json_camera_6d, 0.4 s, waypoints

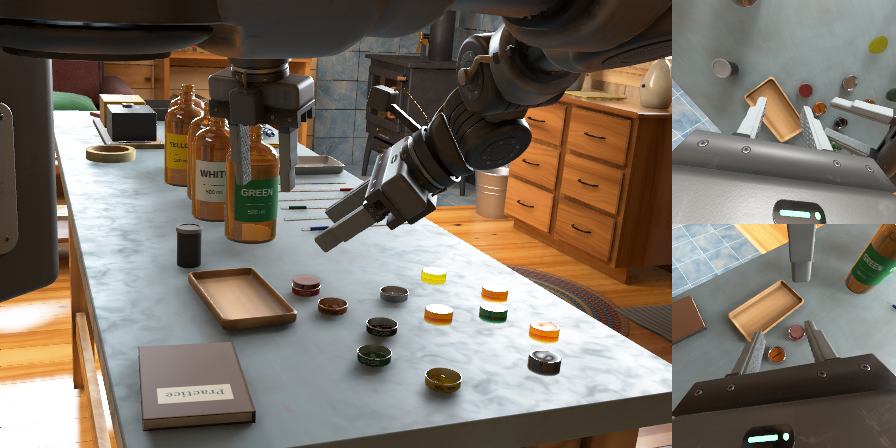R -3 2 911, -76 50 42, 17 -47 87, 56. L -83 -56 943, 1 90 43, 92 17 -36, 48. Camera 347, 6 -96 -27
{"right": {"position": [-0.003, 0.002, 0.911], "rotation": [-0.631, -0.726, -0.272, 0.167, -0.470, 0.867], "gripper": 0.056}, "left": {"position": [-0.083, -0.056, 0.943], "rotation": [0.393, -0.402, 0.827, 0.919, 0.166, -0.357], "gripper": 0.048}}

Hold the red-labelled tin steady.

{"right": {"position": [-0.003, 0.052, 0.957], "rotation": [-0.352, -0.930, -0.102, 0.355, -0.234, 0.905], "gripper": 0.056}, "left": {"position": [-0.042, 0.006, 0.946], "rotation": [0.361, -0.472, 0.804, 0.932, 0.153, -0.328], "gripper": 0.048}}
